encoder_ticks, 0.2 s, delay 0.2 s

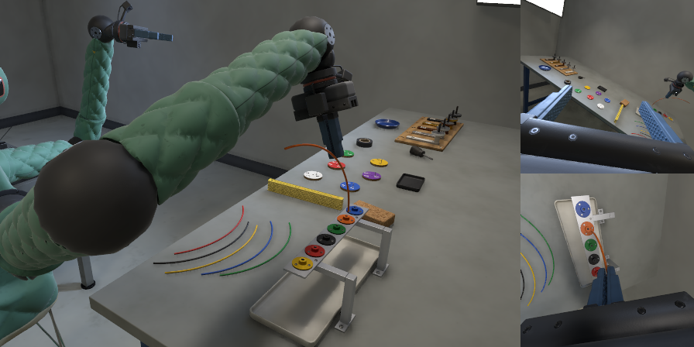R joints 23 123 -5 106 -77 106 -4, 469 -720 1127, -5 -38 -92, 16 -91 37, 3. L joints 73 22 -17 113 -105 74 20, 706 59 1256, 47 -88 -7, -87 -48 15, 110. Torso joints 375. Camera -203 -1061 1408, 72 56 -41, 62 -78 2
2314,3452,1994,3248,1174,3258,2008,3,2880,2294,1858,3337,857,2886,2274,110,375

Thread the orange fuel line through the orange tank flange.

2314,3453,1994,3248,1174,3257,2008,0,2879,2294,1858,3337,857,2886,2274,110,375
